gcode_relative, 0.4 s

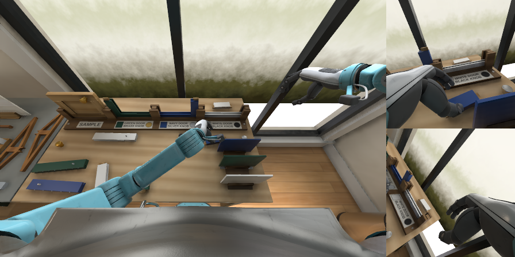R 484 -345 259, 19 8 -98, 91 37 21, 43, tips 15 18 124, 24 76 126, 7 76 125. L 437 -83 68, 10 -52 -85, -98 -19 0, 49, tips 16 -15 124, 24 -79 125, 7 -79 125. Base. Head 0 56. Camera 132 0 572, 56 0 -83, 0 -100 0

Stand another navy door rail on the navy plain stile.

T1 G91 G1 X0.0 Y0.0 Z0.0 A0.0 B0.0 C0.0 S43.1
T2 G91 G1 X1.7 Y0.0 Z-29.1
